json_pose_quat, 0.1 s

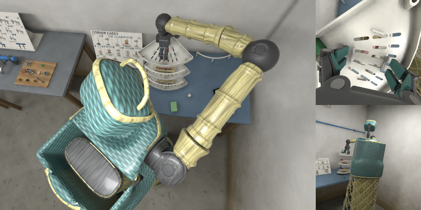R 569 244 403, 3 2 -100, -84 -54 -3, 104. Base. Camera 52 -221 1297, 22 27 -94, 66 -75 -6
{"arm": {"position": [0.569, 0.244, 0.403], "rotation": [0.016, -0.877, 0.481, -0.006], "gripper": 0.104}, "base": [0.000, 0.000, 0.000]}

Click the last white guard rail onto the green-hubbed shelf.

{"arm": {"position": [0.568, 0.243, 0.423]}}
